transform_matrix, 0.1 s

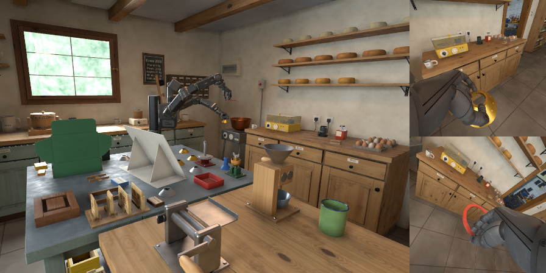R 577 -321 402, 0 0 -100, 97 26 0, 3, tips 13 31 105, 20 47 105, 6 48 105, -9 36 47, -18 36 43. L 619 143 164, 20 -55 -81, -94 -34 0, 18, tips 14 -17 91, 14 -60 92, 5 -37 56, -8 -35 50, -18 -34 46. Base. Camera 373 -2355 491, 1 98 -20, 100 -1 2
right matrix: -0.259 0.966 -0.001 0.577 0.966 0.259 -0.002 -0.321 -0.002 -0.002 -1.000 0.402; gripper: 0.003; thumb: 0.013 0.031 0.105; index: 0.020 0.047 0.105; middle: 0.006 0.048 0.105; ring: -0.009 0.036 0.047; little: -0.018 0.036 0.043
left matrix: 0.276 -0.939 0.205 0.619 -0.761 -0.344 -0.550 0.143 0.587 -0.004 -0.810 0.164; gripper: 0.018; thumb: 0.014 -0.017 0.091; index: 0.014 -0.060 0.092; middle: 0.005 -0.037 0.056; ring: -0.008 -0.035 0.050; little: -0.018 -0.034 0.046
base: 0.000 0.000 0.000

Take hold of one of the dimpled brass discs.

right matrix: -0.260 0.966 -0.003 0.579 0.966 0.260 -0.003 -0.320 -0.002 -0.003 -1.000 0.401; gripper: 0.000; thumb: 0.015 0.047 0.099; index: 0.018 0.039 0.102; middle: 0.005 0.040 0.102; ring: -0.009 0.035 0.048
left matrix: 0.277 -0.939 0.203 0.621 -0.761 -0.344 -0.550 0.143 0.586 -0.002 -0.810 0.162; gripper: 0.015; thumb: 0.013 -0.019 0.090; index: 0.014 -0.057 0.090
base: 0.016 0.007 -0.039
